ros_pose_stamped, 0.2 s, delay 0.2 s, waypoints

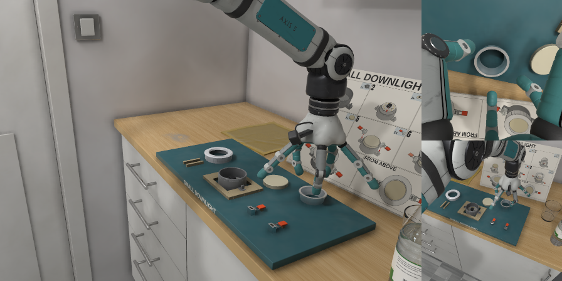R 777 49 71, -1 0 -100, 51 86 0, 80, tips 0 -48 146, 113 -36 129, 28 39 146, -28 39 146, -113 -36 129. Camera 305 -540 426, 34 87 -35, 93 -36 1
pose: {position: {x: 0.7771, y: 0.0490, z: 0.0715}, orientation: {x: -0.265, y: -0.964, z: 0.001, w: 0.003}}
gripper: {position: 0.0800}
thumb: {thumb_x: 0.0000, thumb_y: -0.0478, thumb_z: 0.1462}
index: {index_x: 0.1129, index_y: -0.0365, index_z: 0.1289}
middle: {middle_x: 0.0283, middle_y: 0.0388, middle_z: 0.1465}
ring: {ring_x: -0.0281, ring_y: 0.0391, ring_z: 0.1462}
little: {little_x: -0.1129, little_y: -0.0365, little_z: 0.1289}

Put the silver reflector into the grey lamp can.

pose: {position: {x: 0.7765, y: 0.0488, z: 0.0679}, orientation: {x: -0.265, y: -0.964, z: -0.001, w: 0.001}}
gripper: {position: 0.0804}
thumb: {thumb_x: 0.0000, thumb_y: -0.0476, thumb_z: 0.1460}
index: {index_x: 0.1123, index_y: -0.0363, index_z: 0.1290}
middle: {middle_x: 0.0282, middle_y: 0.0393, middle_z: 0.1464}
ring: {ring_x: -0.0281, ring_y: 0.0387, ring_z: 0.1462}
little: {little_x: -0.1123, little_y: -0.0363, little_z: 0.1290}
